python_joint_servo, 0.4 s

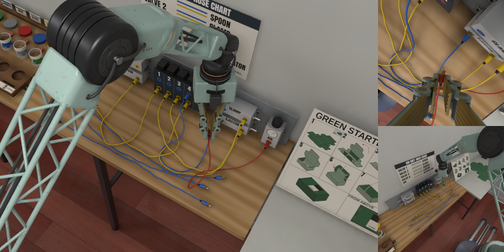R joints 17 40 91 -8 55 -40, 783 -276 976, -13 -8 -99, 47 -88 1, 11. Torso joints 86. Base. Camera 33 -484 2098, 54 20 -82, 42 -91 5
arm.servo_j([0.302, 0.696, 1.589, -0.140, 0.964, -0.702])
arm.gripper.move(0.011)
torso.move(0.086)
base.move(0.000, 0.000, 0.000)

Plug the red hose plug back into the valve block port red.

arm.servo_j([0.224, 0.695, 1.573, -0.021, 0.914, -0.289])
arm.gripper.move(0.000)
